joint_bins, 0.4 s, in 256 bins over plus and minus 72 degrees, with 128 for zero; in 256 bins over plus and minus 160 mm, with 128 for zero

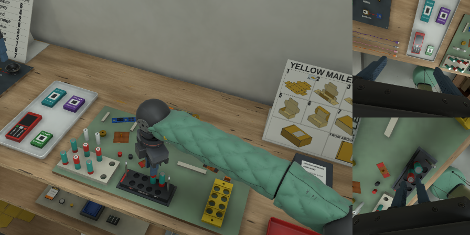R joints 104 38 -97 113 -80 87 -62, 690 -72 905, 0 1 -100, -69 -73 -1, 21. L joints 104 62 -75 94 99 -115 35, 749 477 1112, 0 0 -100, 0 -100 0, 110. Torso joints 480. Camera 122 -286 1689, 70 19 -69, 33 -94 7

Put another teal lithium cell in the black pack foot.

130 116 131 124 132 129 137 75 128 128 128 128 128 128 128 255 128
